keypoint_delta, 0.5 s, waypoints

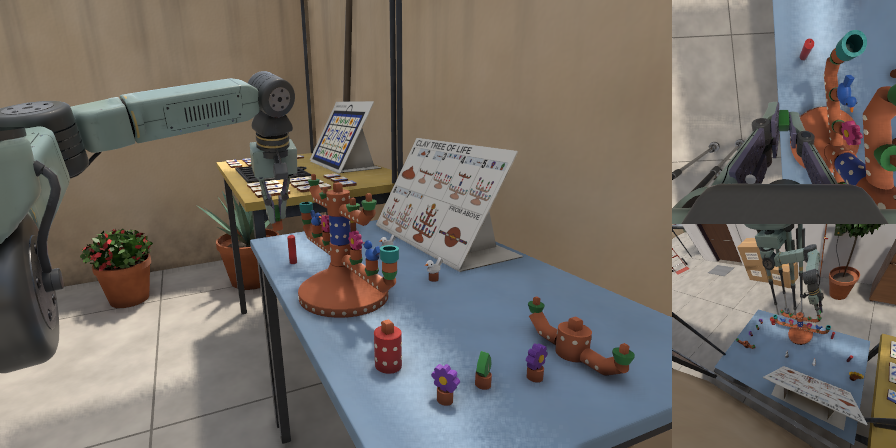R -138 228 872, -8 96 28, 96 0 29, 11. Base. Camera 408, -1 29 96, 100 5 0

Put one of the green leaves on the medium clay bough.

R573403503503499501479499498 B500500500
